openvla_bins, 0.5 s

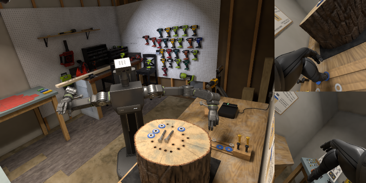R -436 139 1029, 14 94 -30, -3 -30 -95, 81, tips 13 -10 103, 18 89 104, 3 90 105, -11 90 102, -24 88 86. L 497 240 1127, 12 92 38, 34 -40 85, 36, tips 13 -15 104, 20 -64 105, 5 -64 105, -9 -34 56, -18 -33 50. Base. Camera 1566, -12 -92 -38

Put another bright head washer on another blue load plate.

128 128 128 128 128 128 255 128 128 128 128 128 128 128 128 128 128 128 128 128 128 128 159 175 163 128 126 128 116 128 128 128 128 128 128 128 128 128 128 128 128 128 128 128 128 128 128
